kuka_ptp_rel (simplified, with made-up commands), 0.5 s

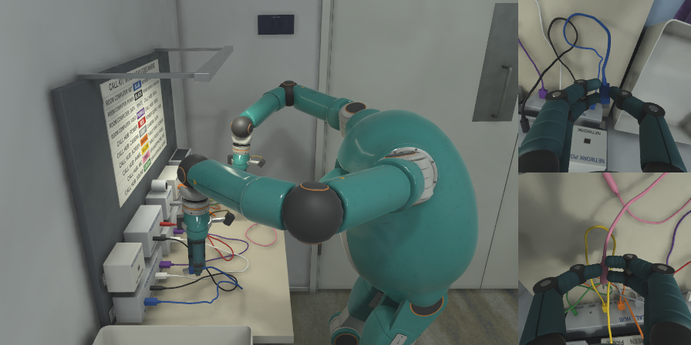R joints 93 77 -81 118 91 -76 -20, 430 -243 99, 5 0 -100, 14 99 1, 3, tips 0 -11 129, 12 8 130, -12 9 131. L joints 94 73 -74 102 96 -84 -28, 497 259 147, 6 -1 -100, -21 98 -3, 8, tips 0 13 144, 12 -13 146, -12 -11 146. Torso joints 460. Base. Camera 339 1010 682, 2 -93 -38, -100 -2 -1

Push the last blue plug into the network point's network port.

R: PTP_REL {A1 1.21, A2 2.51, A3 -1.69, A4 0.17, A5 0.90, A6 1.04, A7 -2.28}
R: GRIP(0.0)
L: PTP_REL {A1 2.91, A2 -11.01, A3 -1.31, A4 -22.81, A5 0.58, A6 -1.24, A7 -25.56}
L: GRIP(0.0)
L: SET_thumb({thumb_x 0.0, thumb_y -9.0, thumb_z -7.9})
L: SET_index({index_x 0.0, index_y 7.9, index_z -4.9})
L: SET_middle({middle_x 0.0, middle_y 7.1, middle_z -6.0})
